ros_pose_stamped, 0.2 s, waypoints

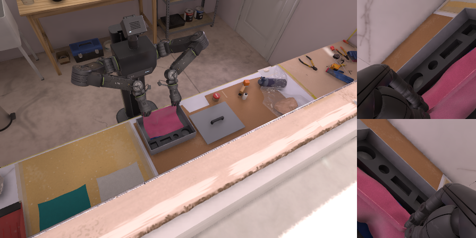R 468 -98 144, 0 4 -100, 100 2 0, 0, tips 13 35 105, 18 42 106, 2 39 106, -11 38 102, -24 40 92. L 474 78 145, 0 -3 -100, -100 9 0, 0, tips 13 -30 106, 18 -41 105, 4 -39 106, -11 -38 102, -24 -40 92. Base. Camera 1202 -383 1248, -46 33 -83, 49 87 7
right_pose: {position: {x: 0.4681, y: -0.0977, z: 0.1438}, orientation: {x: -0.700, y: -0.713, z: -0.014, w: 0.013}}
right_gripper: {position: 0.0000}
right_thumb: {thumb_x: 0.0129, thumb_y: 0.0351, thumb_z: 0.1047}
right_index: {index_x: 0.0182, index_y: 0.0424, index_z: 0.1055}
right_middle: {middle_x: 0.0024, middle_y: 0.0391, middle_z: 0.1058}
right_ring: {ring_x: -0.0109, ring_y: 0.0384, ring_z: 0.1017}
right_little: {little_x: -0.0237, little_y: 0.0400, little_z: 0.0916}
left_pose: {position: {x: 0.4744, y: 0.0780, z: 0.1449}, orientation: {x: 0.674, y: -0.739, z: 0.011, w: 0.012}}
left_gripper: {position: 0.0000}
left_thumb: {thumb_x: 0.0127, thumb_y: -0.0302, thumb_z: 0.1061}
left_index: {index_x: 0.0179, index_y: -0.0412, index_z: 0.1052}
left_middle: {middle_x: 0.0039, middle_y: -0.0387, middle_z: 0.1059}
left_ring: {ring_x: -0.0105, ring_y: -0.0385, ring_z: 0.1017}
left_little: {little_x: -0.0235, little_y: -0.0403, little_z: 0.0920}
base: {forward: 0.0000, left: 0.0000, turn_left: 0.000}

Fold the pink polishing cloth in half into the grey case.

right_pose: {position: {x: 0.4713, y: -0.0987, z: 0.1331}, orientation: {x: -0.701, y: -0.713, z: -0.014, w: 0.013}}
right_gripper: {position: 0.0001}
right_thumb: {thumb_x: 0.0163, thumb_y: 0.0651, thumb_z: 0.0878}
right_index: {index_x: 0.0158, index_y: 0.0256, index_z: 0.0973}
right_middle: {middle_x: 0.0040, middle_y: 0.0297, middle_z: 0.1005}
right_ring: {ring_x: -0.0109, ring_y: 0.0392, ring_z: 0.1017}
right_little: {little_x: -0.0228, little_y: 0.0406, little_z: 0.0916}
left_pose: {position: {x: 0.4775, y: 0.0780, z: 0.1342}, orientation: {x: 0.674, y: -0.739, z: 0.011, w: 0.012}}
left_gripper: {position: 0.0005}
left_thumb: {thumb_x: 0.0172, thumb_y: -0.0662, thumb_z: 0.0883}
left_index: {index_x: 0.0161, index_y: -0.0245, index_z: 0.0972}
left_middle: {middle_x: 0.0043, middle_y: -0.0293, middle_z: 0.1007}
left_ring: {ring_x: -0.0105, ring_y: -0.0383, ring_z: 0.1016}
left_little: {little_x: -0.0234, little_y: -0.0403, little_z: 0.0920}
base: {forward: 0.0000, left: 0.0001, turn_left: 0.000}
